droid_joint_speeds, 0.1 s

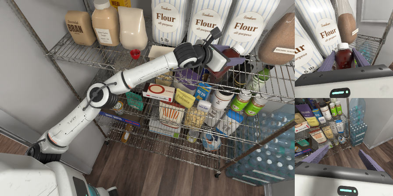R joints 5 61 23 137 -102 81 30, 437 -283 1091, 66 36 -66, 26 -93 -24, 128. L joints 118 9 -109 26 -86 43 21, 842 198 1356, 93 -3 -37, -3 -100 0, 70. Torso joints 388. Camera 330 -94 1782, 24 53 -81, 88 -47 -5

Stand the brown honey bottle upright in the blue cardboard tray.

[0.00, 0.00, -0.01, -0.01, 0.00, -0.01, -0.01, 0.00, 0.00, -0.02, 0.03, -0.05, 0.01, 0.03, -0.05, 0.47, 0.000]
